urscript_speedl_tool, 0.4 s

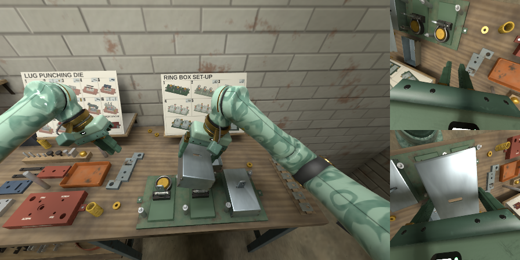R 6 350 273, -37 93 -2, -93 -37 -5, 99. L -278 352 302, 35 94 1, -93 35 -6, 18. Base. Camera 571, 0 65 76, 100 0 0

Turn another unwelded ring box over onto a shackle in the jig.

speedl(in_tool([-0.004, -0.064, 0.081, 0.78, 0.01, 0.00]), a=5) # right
rq_move(48) # right
speedl(in_tool([-0.029, 0.087, -0.008, -0.71, 0.00, -0.01]), a=5) # left
rq_move(214) # left
set_base([0.000, 0.000, 0.000])
